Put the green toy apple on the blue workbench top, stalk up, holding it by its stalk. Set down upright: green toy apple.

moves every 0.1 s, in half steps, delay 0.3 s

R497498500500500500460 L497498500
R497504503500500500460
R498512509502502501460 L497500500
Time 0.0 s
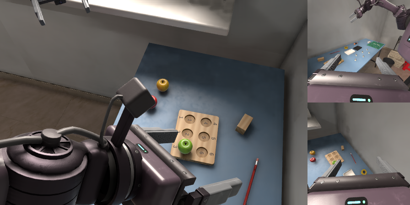C556 R514590284574559533558468425110e398565226 L440614394538520409408503462110e344629463

R497526519504504501460
R498542527504506501472
R499560538506508502500
R499576548507510504500
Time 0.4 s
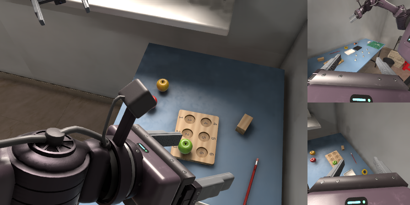C556 R514592286574559533558469424083e399565226 L440614394538520410408502462110e344629463

R499584554509510502500
R501588555509510502500
R499588554510510503500
R499588554510512503500
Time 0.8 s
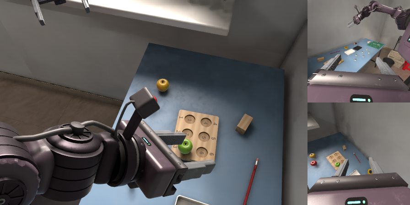C556 R515607295575559531553474419062e403567226 L440614394538520410408502462110e344629463

R498590556509512505500
R500590557509512505500
R501588555509512502500
R501588555509510502500
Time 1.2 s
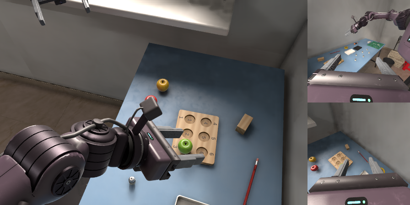C556 R515627307576559529547482413062e415573227 L440614394538520410408502462110e344629463

R499588554510510503500
R499588554510512503500
R499586554509512502500
R499580551507510504500
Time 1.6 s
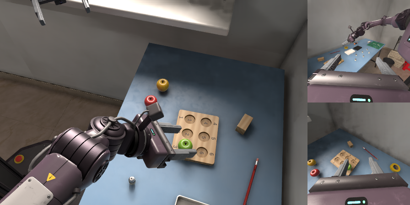C556 R516647320576559526539490409062e428587231 L440614394538520410408502462110e344629463

R500566541507508504500e528554539
R500550531506506502500
R499534523504504501500
R497522513503502500500
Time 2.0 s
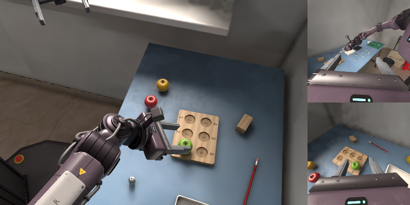C556 R517666331577560524532497405062e436604239 L440614394538520410408502462110e344629463

R498510506
R497504503
hold
hold
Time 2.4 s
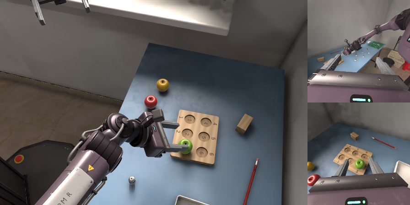C556 R517673335577560523529500404062e439610244 L440614394538520410408502462110e344629463

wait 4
R497496497
hold
R497498500
hold
R498500499500500500464
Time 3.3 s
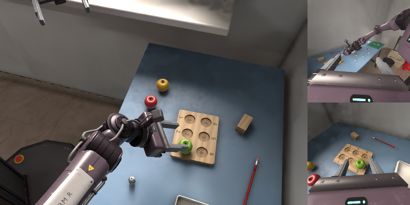C556 R517673336577559523529500404062e439611244 L440614394538520409408502462110e344629463

R501502498
R504508501
R510520503
R517532504
R519534505
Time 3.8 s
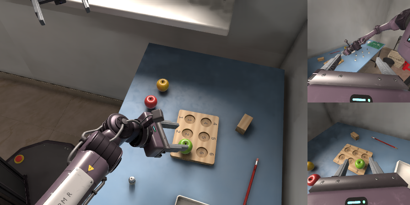C556 R517673335577560523529500404062e439611244 L440614394538520409408502462110e344629463

R516528503
R510520503
R507514501
R503508500
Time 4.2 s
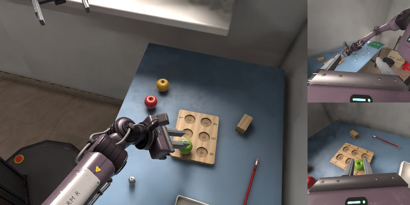C556 R521679336577560523529500404026e441614248 L440614394538520410408502462110e344629463

R500502500
hold
hold
hold
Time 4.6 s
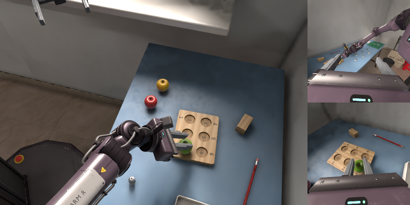C556 R523683337577560523529500404026e441616249 L440614394538520410408502462110e344629463

R498498499500500500474
hold
hold
hold
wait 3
